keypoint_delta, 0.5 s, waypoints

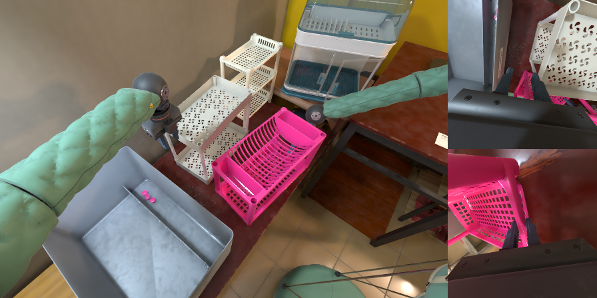R 301 843 574, -42 83 -38, 61 56 56, 16. L -197 544 424, 0 100 0, 62 0 78, 39. Base. Camera 904, -3 82 58, 100 3 0

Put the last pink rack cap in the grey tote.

R501501500509508510489490491 L675496587501499501501499501 B500500500
